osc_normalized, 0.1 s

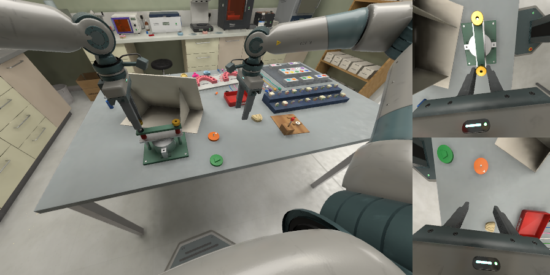R 554 -331 127, 0 1 -100, 99 -13 0, 74. L 564 93 170, 0 0 -100, -100 2 0, 31. Camera 131 -26 501, 64 -21 -74, -31 -95 0

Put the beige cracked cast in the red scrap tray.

[0.047, -0.137, -0.039, 0.006, -0.001, 0.017, -0.15, 0.000, 0.000, 0.000, 0.000, 0.000, 0.000, 0.65]
